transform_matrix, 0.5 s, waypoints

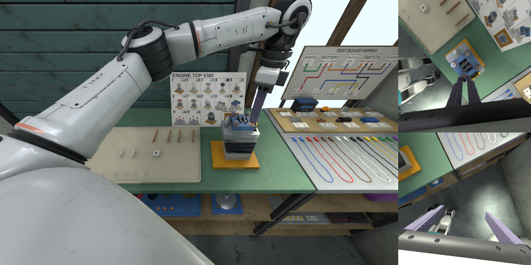R 405 -302 298, 0 0 -100, 0 -100 0, 128. L 553 99 241, 1 0 -100, 100 8 1, 14. Base. Head 34 42. Camera 139 47 505, 62 42 -67, 56 -83 0
right matrix: 1.000 -0.002 -0.001 0.405 -0.002 -1.000 0.001 -0.302 -0.001 -0.001 -1.000 0.298; gripper: 0.128
left matrix: -0.075 0.997 0.005 0.553 0.997 0.075 -0.001 0.099 -0.001 0.005 -1.000 0.241; gripper: 0.014
base: 0.000 0.000 0.000
head: 0.593 0.731

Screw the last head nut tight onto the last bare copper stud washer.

right matrix: 1.000 -0.002 -0.001 0.406 -0.002 -1.000 0.001 -0.302 -0.001 -0.001 -1.000 0.298
left matrix: -0.075 0.997 0.005 0.553 0.997 0.075 -0.001 0.099 -0.001 0.005 -1.000 0.236; gripper: 0.000
base: -0.001 0.000 0.000
